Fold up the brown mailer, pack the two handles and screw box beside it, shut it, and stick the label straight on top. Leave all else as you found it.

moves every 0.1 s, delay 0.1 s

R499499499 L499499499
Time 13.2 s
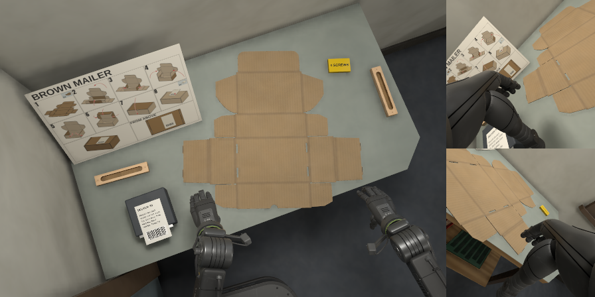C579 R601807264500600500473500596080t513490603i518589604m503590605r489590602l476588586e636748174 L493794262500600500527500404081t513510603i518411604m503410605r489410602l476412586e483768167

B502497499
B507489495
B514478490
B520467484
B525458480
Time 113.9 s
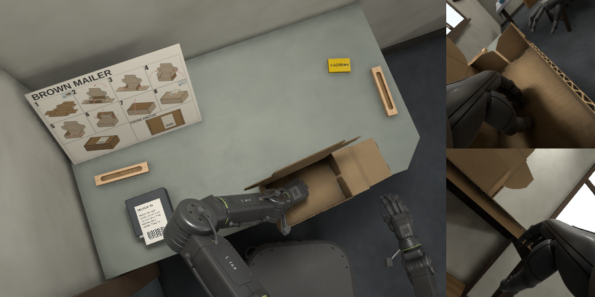C579 R629849267476569568477428565066t512500605i517578605m503579605r490579602l477580590e637782175 L556834274500600500412500452023t509478603i517444604m503442605r489440603l477438592e483738252

hold
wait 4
L499501499
L502495500
L517493498497500499500t503497500i500501500e512494512
L534493495494501497500t501501500i500499500e525496519
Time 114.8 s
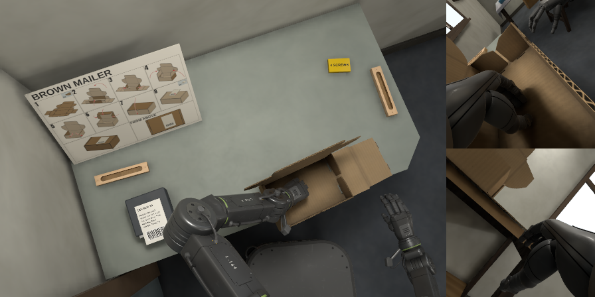C579 R629849268476570568477428565066t512500605i517578605m503579605r490579602l477580590e637782175 L556833275500600499412500452020t512475603i517444605m503443605r489440603l477438592e483738252

R501499499 L547495492492501496500t500505501i500497501m500498501e536499524
L551498490491501496500e538503521
L544499487493501497500e532505515
L533499485495500498500
L520499485
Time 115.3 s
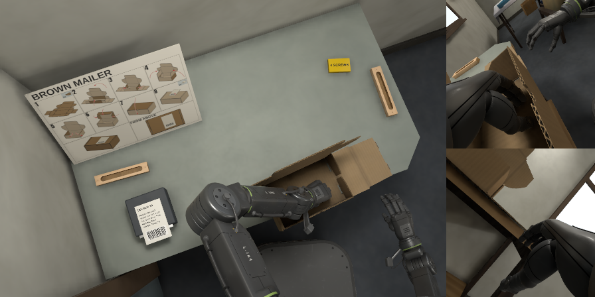C579 R629849268476570568477428566066t512500605i517578605m503579605r490579602l477580590e637781175 L574832271505599489412499453026t513480604i517441605m503441606r489440603l477438592e496737260

L511499487499500499500
L506500488
L501500491
L485499499503499501500
L467499508506499502500
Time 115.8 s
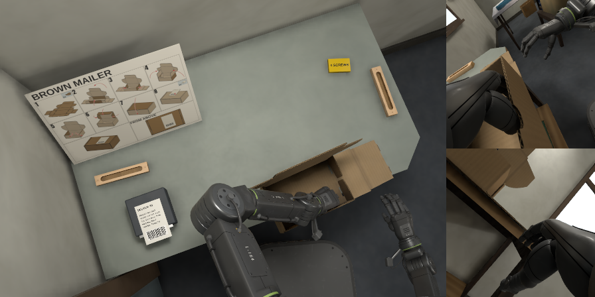C579 R629849268476570568477428565066t512500605i517578605m503579605r490579602l477580590e637781175 L578832266506599487412499453026t512480604i517441605m503441606r489440603l477438592e498740260

L453498515508498504500
L448499517508498504500
L453500515507498504500
L462503512506498503500
L477506508
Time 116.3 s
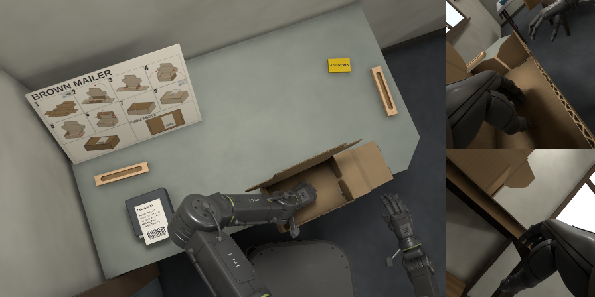C579 R629849268476570568477428565066t512500605i517578605m503579605r490579602l477580590e637781175 L560832272501600497413500450026t513480604i517441605m503441606r489440603l477438592e486737254

L489508504
L497510501
L500510499
hold
L499508498
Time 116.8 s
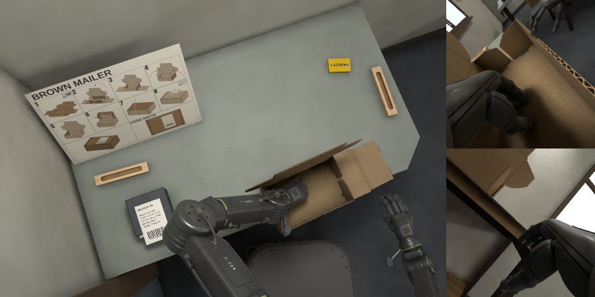C579 R629849268476569568477428565066t512500605i517578605m503579605r490579602l477580590e637781175 L556834274500600500414500450026t512480604i517442605m503442605r489440603l477438592e483738251

Lm500499500
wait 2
Li501499500
R497502509e502503506
R493505525e501508519
R491506534e500510527 L500508499
R491504532e498509525 Li500499501
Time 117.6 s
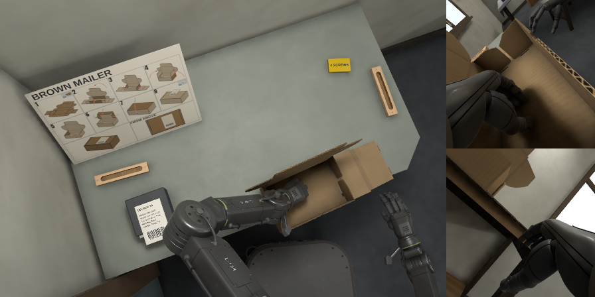C579 R628850272476569568477428565066t512500605i517578605m503579605r490579602l477580590e637783180 L555834274500600500414500450026t512480604i518441605m503441605r489440603l477438592e483738251

R493498522e499504513
R496488511 Lt501500501
R499480504 Lt501500501
R501475501 Lm500500501
R502472502500499500500
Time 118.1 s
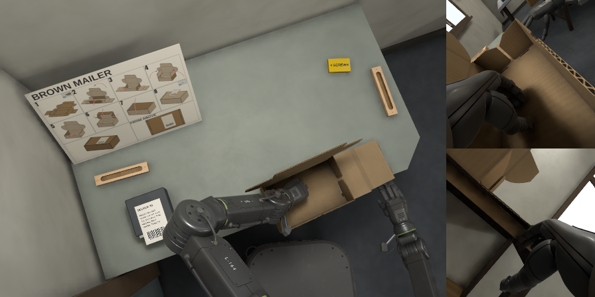C579 R626848279476569568477428565066t512500605i517578605m503579605r490579602l477580590e637784182 L556834274500600500414500450026t512480604i518442605m503441605r489440603l477438592e483738251

R502470502500497500500
R502468502500495500500
R499466501500493500500e530490487 Li500497501
R497465500500491500500e535489489
R495471499501492501500e531490492
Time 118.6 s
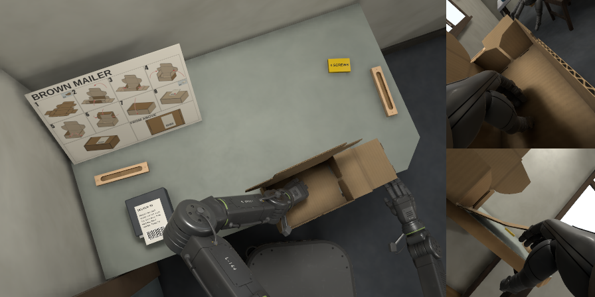C579 R627835279473570566473429565065t512500605i517578605m503578605r490579602l477580590e644781175 L556834274500600500414500450026t512480605i518442605m503441605r489440603l477438592e483738251

R495482499501494501500e519494496
Re508497498 Lm500499499
R499497500500499500500i501502500 Li500496500
hold
Lm500500501
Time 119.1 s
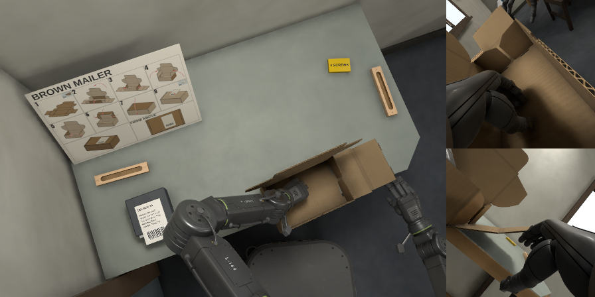C579 R625828279468569564469428562065t512500605i517577606m503579605r490579602l477580590e652778173 L556834274500600500414500450026t512480605i518442605m503441605r489440603l477438592e483738251

Ri500502499
L500500500
Lt502501500
Li500497501
Ri500502500
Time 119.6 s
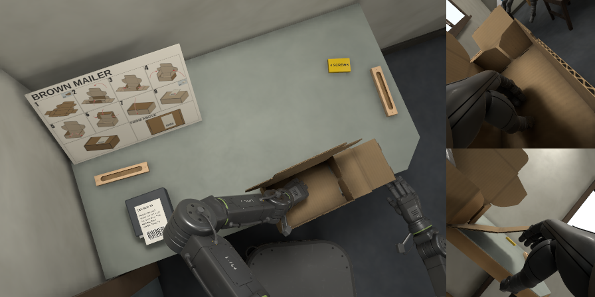C579 R625828279468570564469428562066t512500605i518578605m503579605r490579602l477580590e652778173 L556834274500600500414499450027t513480605i518440605m503441605r489440603l477438592e483738251

L500500499500500500500
R498493498500497500500 L500502498t499500500i500499500
R492478497499491499500 L500506498
R484465497498485498500t500501500i500499500r500498500l500498501 L500508497i501500500
R477461499496482497500t501508501i500496501m500498500
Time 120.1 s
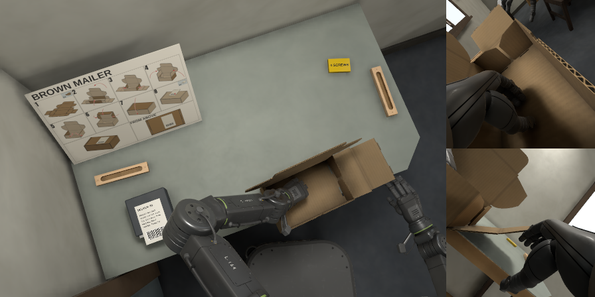C579 R624826279466570563467429562066t512500605i517579605m503579605r490579602l477580590e655777173 L556834274500600500414500450028t514481605i518440605m503441605r489440603l477438592e483738251

R473465502494481496500t501518500i500491501m500495500r500496500l500497501 L499508497t499499500i500501500
R471470503493480495500t502529497i500486500m500491499
R472476502492480494500t502531493i500483498m500490499 L499508498
R477483501493483493500t499487500i501506499m500501500
R483489501494486493500i501514499m500504501 Li501501500m500499500
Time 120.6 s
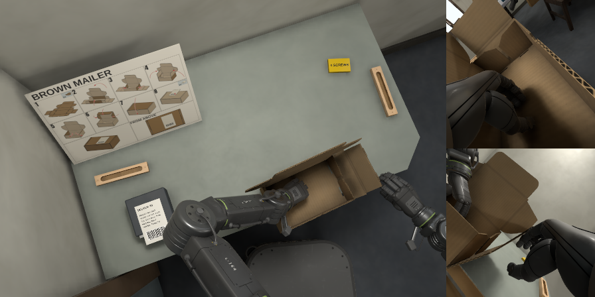C579 R613812278456577547447436555026t514528603i517562606m503570605r490575602l477576591e682767188 L556834274500600500414500449028t513481604i517440605m503442605r489440603l477438592e483738251

R486492501494488494500i501517499 Lt500498500i501502500
R486492502495488494500i500510499
R484492502495487495500
R483493503496485495500
R482493502496483495500
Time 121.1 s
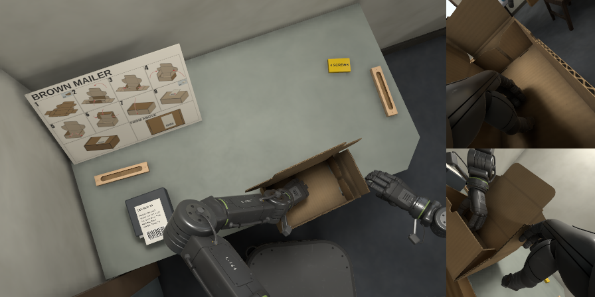C579 R606808279456584531431446548059t512504605i517579605m503574606r490575602l477576591e697752218 L556834274500600500414500449028t513481604i518440605m503441605r489440603l477438592e483738251

R479494503496482494500i501500500 Lt499497500i500503501
R475497503497481493500i501499501
R474501504497481492500i501498501
R478504504498483493500 Li501502500
R483505504498485493500i500499500 Lt500496499
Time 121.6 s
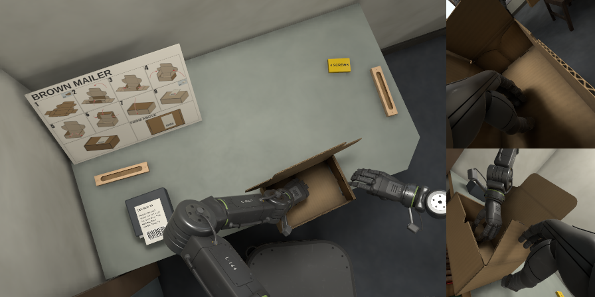C579 R598807279457588517418453532058t512504605i518576605m503574606r490575602l477576591e694744237 L556834274500600500414500450028t512482605i517441606m503441605r489440603l477438592e483738251

R486505504498486494500 Lt500495499
R486506505498486494500
R485508507499483495500e478496529
R485510508499479495500e475500527
R487511509500477495500
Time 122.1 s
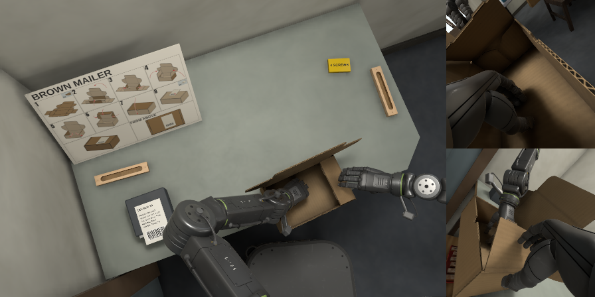C579 R592809281462592506409461515057t512504605i518574606m503574606r490575602l477576591e687739251 L556834274501600500414501449027t513480604i518441606m503441605r489440603l477438592e483738251

R488512510500476496500
R490514510500477496500 L498508498500501501500
R491514509500479496500t500503500i500498500m500498500r500497500l500497501
R492514508501483496500t500506500i500497500 Li501502500
R493514506501487497500t501515499i499492500m500496499r500496500l500496500
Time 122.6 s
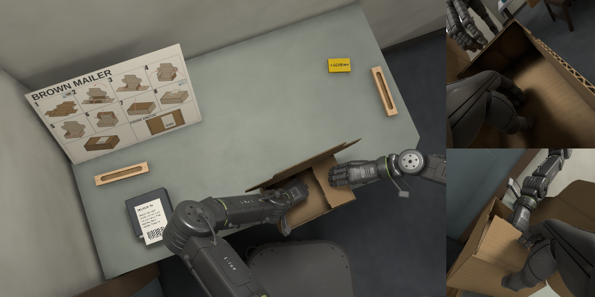C579 R587815284467594494407466484057t512505605i518574605m503574605r490574602l477576591e676742260 L556834274501600500413501450026t513479604i518441606m503441605r489440603l477438592e483738250

R496512504501491497500t502526496i499485499m500492499l500498500 Lt499498500
R498511502501494497500t502528494i499483498m500489499r500493500l500495500
R498510501501496497500t501516497i500492499m500494500l500495500 Li500503499
R496511500501497497500t499506499i500498500r500492500l500492500
R496512500501497497500t498498500i501503500m500501500
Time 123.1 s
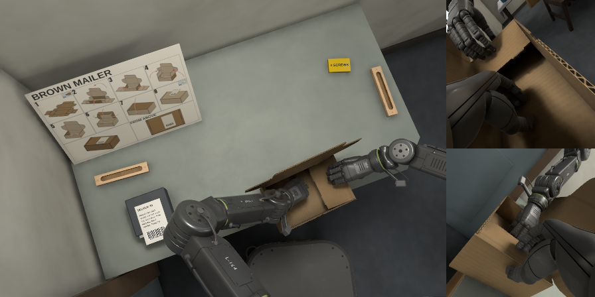C579 R587819286472596491409471471030t514519604i517561605m503563604r490567602l477568592e669744263 L556834274500600500413500450026t513480604i518442605m503441605r489440603l477438592e483738251

R497513500501497497500t499497501i500505501m500502501 L498508498500500500500i500501500m500501500
R499513500501497497500t500497501 Lt500499501
R501512501501498497500t501504500i500499500 Li500500501
R502509502501498496500r500501500 Lm500502501
R503508502501497496500t501508499i500495499m500496500l500497500e493498505 Lt500501501
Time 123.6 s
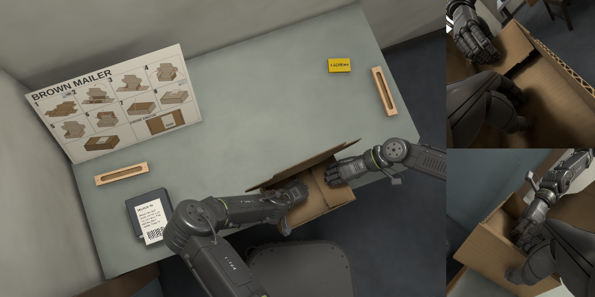C579 R586823287476597491409474466038t513514605i517565606m503566605r490563602l477563592e666746264 L556834274500600500413500450024t512478604i518442605m503441605r489440603l477438592e483738251

R503506502501497497500i500495499m500495499r500499500e494497506 Li500499500
R503506502501497497500l500497500 Lt500502500m500499500
R503505502t500504499i500494499m500495499r500499500l500497500
R503503502501499498500t500505500i500494500r500499500 Lt501503500
R503502501501499498500t500505500i500494500m500496500
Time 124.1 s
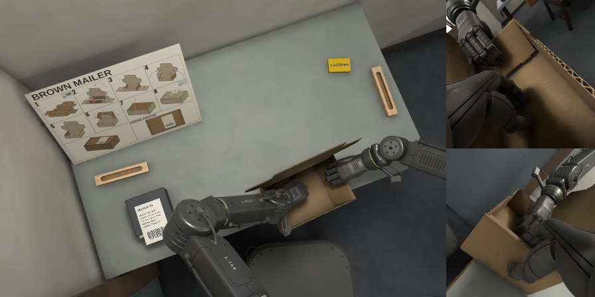C579 R587826288480598492410479462028t514521604i517561604m503562605r490563602l477560592e663745266 L556834274500600500413500450024t512478604i518442605m503442605r489440603l477438592e483738251

R504501501t500506499i500494500m500496500r500499500l500498500 Lt501503501i499498501
R503501501t500507498i500492498m500494499r500499500l500497500
R503501501t500508498i500491498m500493499r500499500l500496500
R503500501t501508498i500490498m500493498r500499500l500499500 Lt501504502i500497501
R504500501t501509498r500498500l500499500 Lt502504501
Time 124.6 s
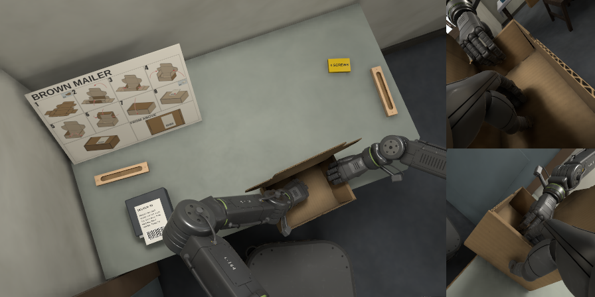C579 R589826288482598492410481461018t514527603i518557605m503557605r490561602l477556592e663745266 L556834274500600500413500450024t512478604i517443605m503441605r489440603l477438592e483738251

Rt501510497i499490497m500493498l500498500 Lt502505501
Rt501511497i499488497r500498500 Lt502506501i500497500
Rt501511496m500492497r500498500 Lt502506501
Rt501512495i500487496r500498500l501497499 Lt502507501
Rt501513495i500486496m501491497r500498500
Rt501514495r500497499 Li499497501
Rt502515494i500485495l500498500 Lt502508502i499496501
Rt502517494m500490497
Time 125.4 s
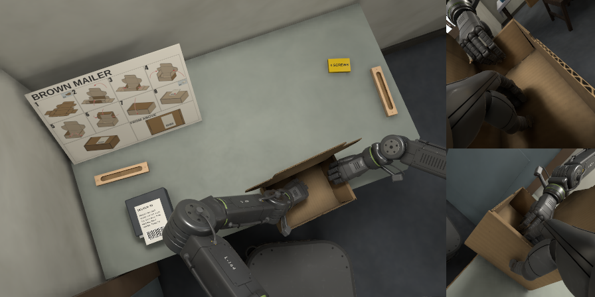C579 R589826288482598492410481461016t514528603i518556605m504557605r490558602l477556592e663745266 L556834274500600500413500450024t512478604i517442605m503441605r489440603l477438592e483738251

Rt502518493i499484495m500490496 Lt502509502m501499501
Lt502509501
Rt502519492i499483494m501489496l501497499 Lt502510501i500497501
Rt502520491 Lt502510501
Rt502521490i500482493 Lt502510501
R503500501500500501500t502522490i500481493m500488495r500497500l500498500 Li501498500m499499500
R502499500499500503500t503523490i499481493 Lt502510501
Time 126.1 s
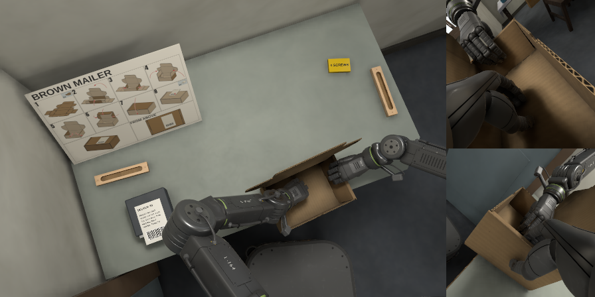C579 R589826288482598492410481461015t514529603i518556605m504557605r490558602l477556592e663745266 L556834274501600500413501450025t513479604i517441606m504441605r489440603l477438592e483738251

R502498500498500506500t503524489i499480493
R502497499497500507500r500496499l501497499 Lt501511501
R502496499497500507500
R501496499498500505500
Li500498501
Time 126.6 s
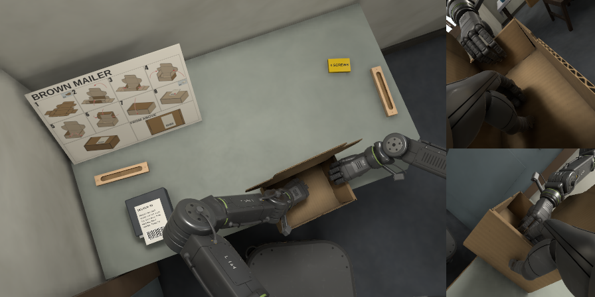C579 R589826288475596489412473461014t515528603i519555605m503556605r490556602l478555591e664747265 L556834274500600500413500450026t513480604i518441605m503442605r489440603l477438592e483738251

Rt502528487i498479492m500487495r500497499l500499500
hold
R500497499 Lm500498501
Rt502529486i498482492m501489496r500498500l499499500
hold
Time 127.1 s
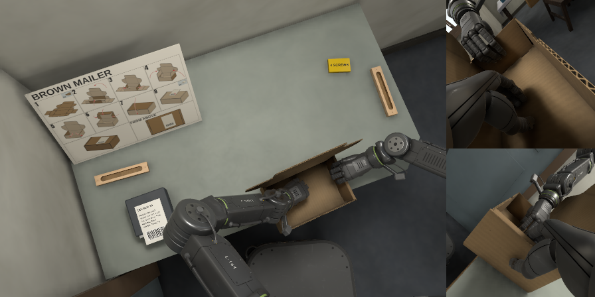C579 R589826288474596489413471461005t515531603i519548604m503549603r490553601l478554591e664748264 L556834274500600500413500450026t513481604i518442605m503442605r489440603l477438592e483738251

hold
R500497499498500503500t502529485i494484493r500498500l500499500 Li499497501
R502497500497500506500 Lt500509502
R503497500496500508500
R504497499497500508500t501530484i492483491r500498500l500499500 Li499496501
